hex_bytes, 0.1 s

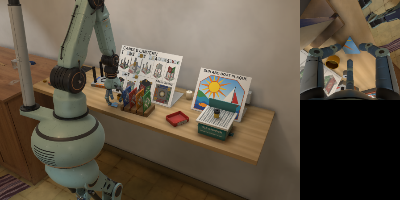R -222 809 1385, 0 100 0, -100 0 7, 51, tips 0 -33 146, 29 17 147, -29 17 147. Base. Camera 848, -1 51 86, 100 2 0

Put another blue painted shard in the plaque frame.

80A7F9844800800800A2D800800800800800800800800800800800800
